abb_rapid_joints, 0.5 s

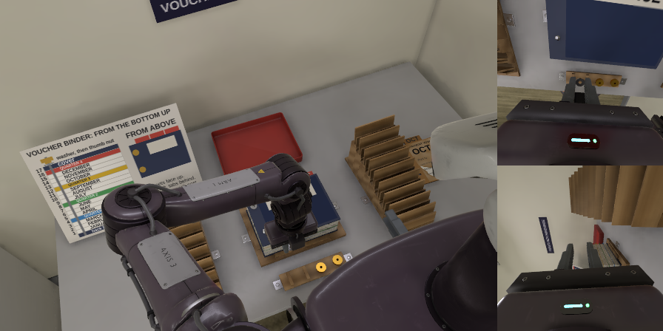R joints -36 33 -43 105 58 22 -69, 345 -201 137, 100 0 0, 0 -6 -100, 25. L joints 79 22 -107 103 -72 -15 -9, 374 47 119, 0 0 -100, 0 -100 0, 17. Torso joints 830. Base. Camera 6 198 1034, 56 -12 -82, -33 -94 -9
T_ROB_R: MoveAbsJ [-35.6,33.3,-42.7,104.9,57.6,22.0,-69.0], vmax, fine, tool0;
T_ROB_R: g_MoveTo 25.2;
T_ROB_L: MoveAbsJ [79.3,21.7,-106.9,103.5,-72.0,-14.8,-8.8], vmax, fine, tool0;
T_ROB_L: g_MoveTo 16.8;
Set_torso [830.1];
Set_base [0.0,0.0,0.0];

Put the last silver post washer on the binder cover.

T_ROB_R: MoveAbsJ [-35.7,33.3,-42.7,105.0,57.7,22.1,-69.0], vmax, fine, tool0;
T_ROB_L: MoveAbsJ [82.0,27.0,-106.3,96.4,-71.2,-9.5,-20.9], vmax, fine, tool0;
T_ROB_L: g_MoveTo 0.0;
Set_base [0.1,-0.1,0.0];
